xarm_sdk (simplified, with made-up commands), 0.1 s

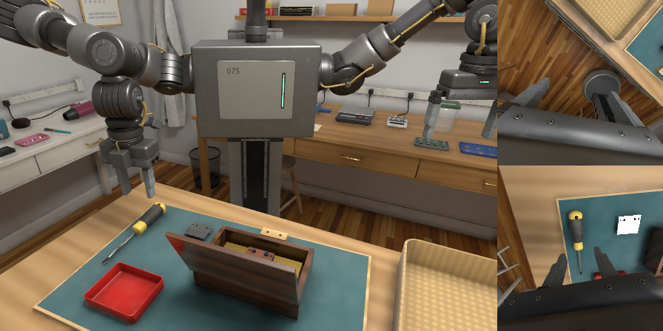R 423 -266 120, 0 0 -100, 22 98 0, 50. L 416 409 255, 0 0 -100, 0 -100 0, 110. Camera 1002 -7 488, -88 -2 -47, -1 100 -1
right.set_servo_cartesian([423.2, -265.7, 120.3, 179.8, -0.2, 167.2])
right.set_gripper_position(390)
left.set_servo_cartesian([415.5, 408.9, 254.5, 180.0, 0.0, 0.0])
left.set_gripper_position(850)

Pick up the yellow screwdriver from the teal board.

right.set_servo_cartesian([427.1, -275.8, 86.1, 179.8, -0.2, 158.7])
left.set_servo_cartesian([416.1, 408.8, 254.2, 180.0, 0.0, 0.0])
